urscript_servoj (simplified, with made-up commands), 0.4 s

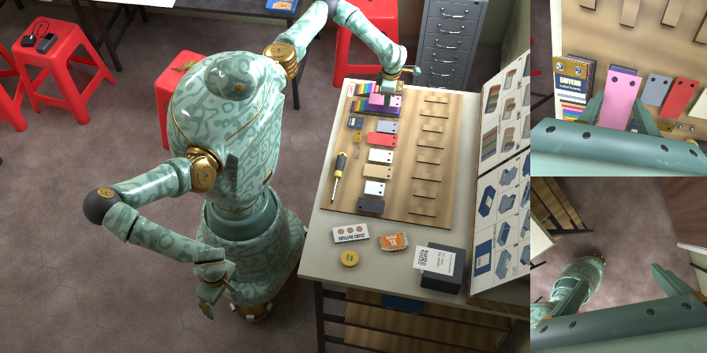R joints 35 125 -32 124 140 -83 36, 317 -473 228, 0 0 -100, 0 -100 0, 110. L joints 101 95 -104 113 112 -93 -116, 366 488 78, -1 0 -100, 29 -96 0, 51. Torso joints 260. Base. Camera 871 -900 1701, -36 45 -82, 85 51 -9
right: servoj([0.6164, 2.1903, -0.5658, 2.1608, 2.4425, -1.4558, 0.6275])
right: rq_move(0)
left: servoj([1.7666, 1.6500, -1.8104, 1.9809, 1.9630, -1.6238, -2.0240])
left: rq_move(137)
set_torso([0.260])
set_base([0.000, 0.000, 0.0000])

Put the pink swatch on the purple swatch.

left: servoj([1.7596, 1.6490, -1.8157, 1.9808, 1.9524, -1.6098, -2.0282])
left: rq_move(158)
set_base([0.000, 0.000, -0.0002])
